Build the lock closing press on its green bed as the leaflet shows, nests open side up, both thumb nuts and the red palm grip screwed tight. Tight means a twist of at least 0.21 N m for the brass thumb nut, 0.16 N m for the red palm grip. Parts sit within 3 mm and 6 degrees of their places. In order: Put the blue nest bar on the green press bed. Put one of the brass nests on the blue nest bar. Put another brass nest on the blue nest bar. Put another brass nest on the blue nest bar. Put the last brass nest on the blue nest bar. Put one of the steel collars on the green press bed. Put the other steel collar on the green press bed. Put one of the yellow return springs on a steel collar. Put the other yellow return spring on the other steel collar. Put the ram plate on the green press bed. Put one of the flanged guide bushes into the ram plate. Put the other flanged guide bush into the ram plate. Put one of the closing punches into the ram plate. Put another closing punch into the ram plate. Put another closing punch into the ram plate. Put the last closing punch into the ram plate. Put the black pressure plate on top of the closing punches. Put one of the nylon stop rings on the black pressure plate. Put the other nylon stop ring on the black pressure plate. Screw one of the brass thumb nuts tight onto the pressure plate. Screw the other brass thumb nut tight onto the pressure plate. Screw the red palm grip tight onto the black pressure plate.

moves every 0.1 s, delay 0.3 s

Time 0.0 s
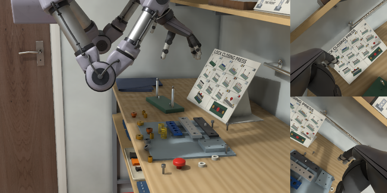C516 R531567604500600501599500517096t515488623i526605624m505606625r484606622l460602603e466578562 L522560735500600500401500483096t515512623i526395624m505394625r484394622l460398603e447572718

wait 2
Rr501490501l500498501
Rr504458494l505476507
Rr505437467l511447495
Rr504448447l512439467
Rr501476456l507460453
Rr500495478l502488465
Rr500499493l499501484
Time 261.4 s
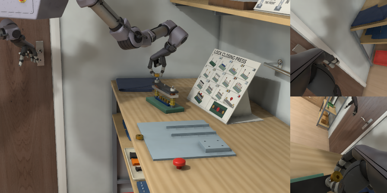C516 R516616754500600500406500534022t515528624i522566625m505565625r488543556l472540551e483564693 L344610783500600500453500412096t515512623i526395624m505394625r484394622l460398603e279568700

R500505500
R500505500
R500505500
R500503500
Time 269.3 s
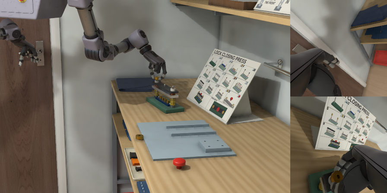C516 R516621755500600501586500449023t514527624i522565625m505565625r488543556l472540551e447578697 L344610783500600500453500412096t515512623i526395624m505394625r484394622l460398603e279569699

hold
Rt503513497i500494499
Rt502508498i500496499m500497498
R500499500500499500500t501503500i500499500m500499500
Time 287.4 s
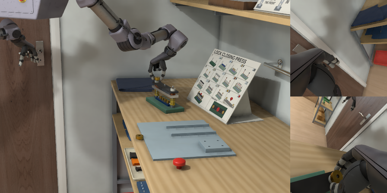C516 R516621754501600501407500538026t515526624i522568626m505566626r489540566l473538559e483565693 L344610783500600500453500412096t515512623i526395624m505394625r484394622l460398603e279569699

R500501500500544499500t502516496i499491498m500491497
R499500499500554499500r500500497
R499500500501555500500i499491498r500500497l500500498
R499501500501556500500l500500498
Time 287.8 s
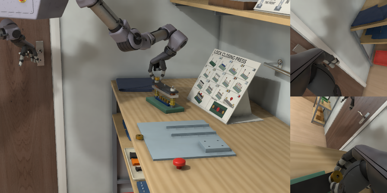C516 R516621754500600499413501550023t515528624i522567625m505566625r489540565l473538558e482568689 L344610783500600500453500412096t515512623i526395624m505394625r484394622l460398603e279568700

R499501500501557500500r500500497l500500498
R499500500501556499500r500501497l500501498
R499500500500557499500
R500501501500556499500r500501498l500501498
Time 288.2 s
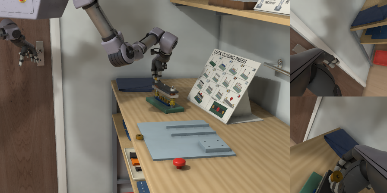C516 R516621754500600499475501597022t515528624i522566625m505565625r489540561l473538555e473580670 L344610783500600500453500412096t515512623i526395624m505394625r484394622l460398603e279568700

R500501501500556499500
R500500501499555499500m500493498r500501498l500501498
R500500501499557499500
R500500501499556498500
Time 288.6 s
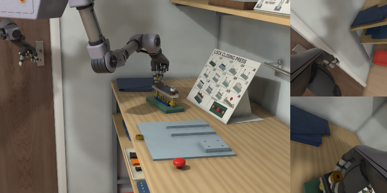C516 R516621754499600500555501583022t515528624i522566625m505565625r488541558l473539553e455587670 L344610783500600500453500412096t515512623i526395624m505394625r484394622l460398603e279569700

R500500501498556498500
R500500501498556499500
R500500501499557499500
R500500501499556499500
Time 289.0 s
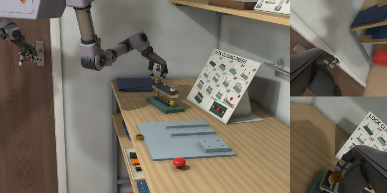C516 R516621754499600501598501517022t515528624i522566625m505565625r488542556l472539551e444585684 L344610783500600500453500412096t515512623i526395624m505394625r484394622l460398603e279569699

R500499501499552500500
R500499500499534500500
R500499500
hold
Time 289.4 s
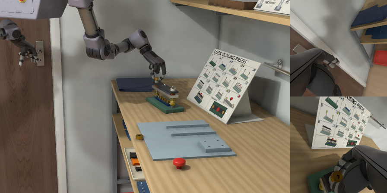C516 R516621755500600501580500440022t515528624i522566625m505565625r488542556l472539551e449575702 L344610783500600500453500412096t515512623i526395624m505394625r484394622l460398603e279569699

hold
Rt502512497i499494498m500494498l500501500
R500499500500498500500t501504499i500498499m500498499
R500499500500495500500t500499500i500501500m500501500l500499500
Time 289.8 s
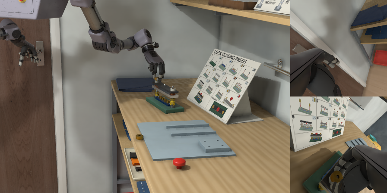C516 R516621755500600500559500419022t515528624i522566625m505565625r488542556l472539551e454569708 L344610783500600500453500412096t515512623i526395624m505394625r484394622l460398603e279568700

R500500501500490500500l500499500
R500500501500473501500t500499500i500501500m500501500
R499501500500455501500i500501500m500501500
R499501499500447500500t500497500i500503500m500502500
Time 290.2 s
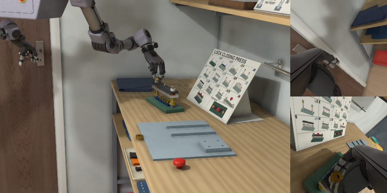C516 R516621755500600500563500422025t515527624i522568625m505566625r488542556l472539551e453570708 L344610783500600500453500412096t515512623i526395624m505394625r484394622l460398603e279568700

R499501499500446500500t500497500i500503500m500503499
R500500499501446500500
R500500499501444500500m500502500r500499503l500499502
R500500499501445500500t500499500r500499505l500499505
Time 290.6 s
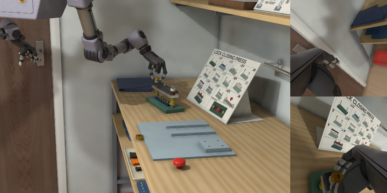C516 R515621755499600499597501475029t515525624i522570625m505569626r488542556l472539551e446579696 L344610783500600500453500412096t515512623i526395624m505394625r484394622l460398603e279568700

R501500499501445500500r500499505l500498505
R501500499501445501500r500499506l500499505
R500500500501446501500r500499505l500500504
R500500500501445502500r500499504
